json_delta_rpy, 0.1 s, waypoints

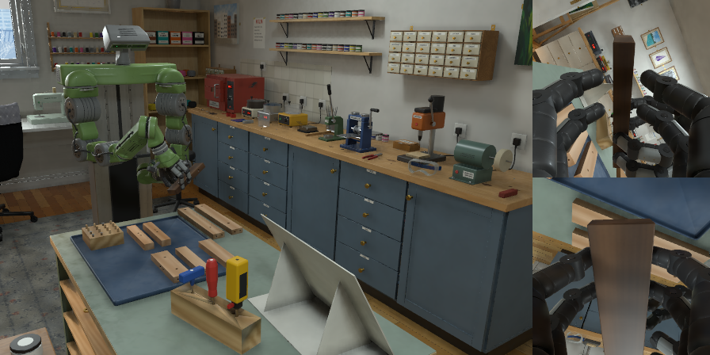R 534 30 206, 4 44 -90, -93 -32 -20, 42, tips 19 -28 145, 18 30 145, -18 30 146, -18 -28 145. L 463 88 226, 93 32 20, -5 -44 90, 32, tips 18 24 147, 18 -24 146, -18 -24 147, -18 24 147. Base. Camera 2185 -688 747, -80 54 -28, 56 83 2

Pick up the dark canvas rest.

{"right": {"position": {"x": 0.3, "y": -0.1, "z": -0.3}, "rotation": {"roll": 0.2, "pitch": -0.4, "yaw": 0.2}, "grip": 0.23, "thumb": {"thumb_x": -0.7, "thumb_y": 47.7, "thumb_z": -29.7}, "index": {"index_x": 0.0, "index_y": -62.1, "index_z": -47.0}, "middle": {"middle_x": 0.0, "middle_y": -61.9, "middle_z": -48.1}, "ring": {"ring_x": 0.0, "ring_y": 60.0, "ring_z": -45.0}}, "left": {"position": {"x": 22.6, "y": 6.0, "z": 5.5}, "rotation": {"roll": 0.6, "pitch": 0.3, "yaw": -0.1}, "grip": 0.26, "thumb": {"thumb_x": 0.0, "thumb_y": 0.1, "thumb_z": 0.0}, "index": {"index_x": 0.0, "index_y": -0.3, "index_z": 0.1}, "middle": {"middle_x": 0.0, "middle_y": -0.7, "middle_z": -0.2}, "ring": {"ring_x": 0.0, "ring_y": 0.7, "ring_z": -0.2}}, "base": {"forward": 0.1, "left": 0.0, "turn_left": 0.0}}
